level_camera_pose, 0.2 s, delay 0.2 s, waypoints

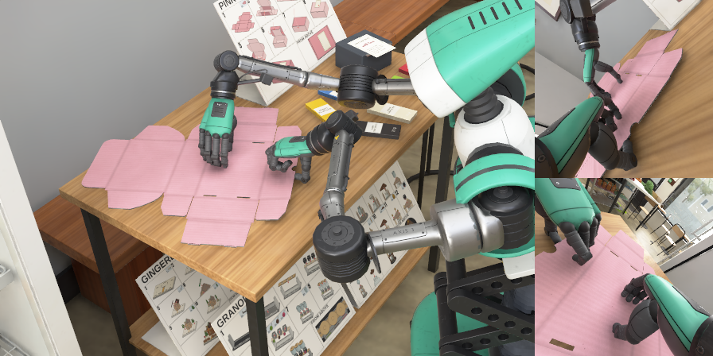R -160 1024 1399, -2 100 0, -22 -1 -98, 49, tips 12 15 124, 20 80 125, 4 77 125, -12 79 122, -28 81 109. L -21 1038 1325, -26 97 -2, 84 22 -49, 26, tips 17 -18 106, 16 -75 107, 6 -44 74, -10 -40 66, -21 -39 60. Base. Camera 1040, -4 62 79, 100 6 0
R460756600498600500478499402049t500500500i500500500m500500500r500500500l500500500 L495759581474597498584522451026t500500500i500500500m500500500r500500500l500500500 B500500500

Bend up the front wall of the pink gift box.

R460762600500600500477500403034t503507500i501497500 L491760582475597498584521451014t498499499m500500501
